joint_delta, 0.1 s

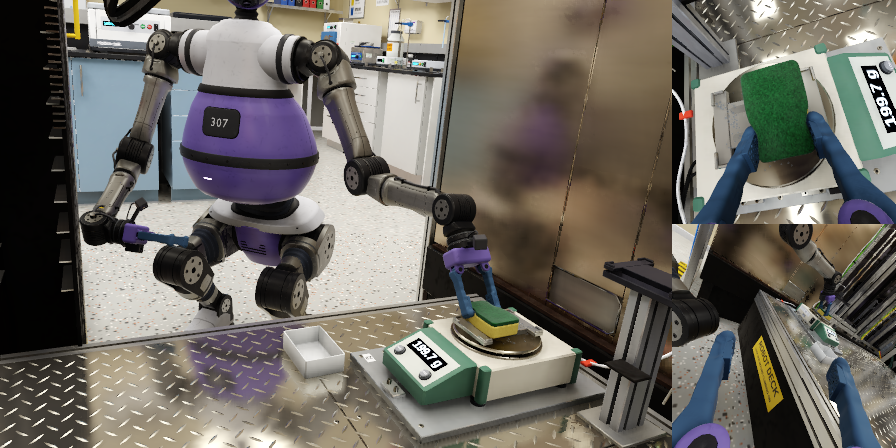R joints 19 6 -31 54 -76 84 -132, 385 17 126, -30 95 -7, 89 30 35, 100. L joints 17 27 48 61 9 -56 -9, 427 773 141, 42 43 -80, 71 -70 0, 49. Torso joints 22. Camera 1474 844 598, -90 -33 -29, -37 93 7

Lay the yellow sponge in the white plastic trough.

L489517514487525503479498
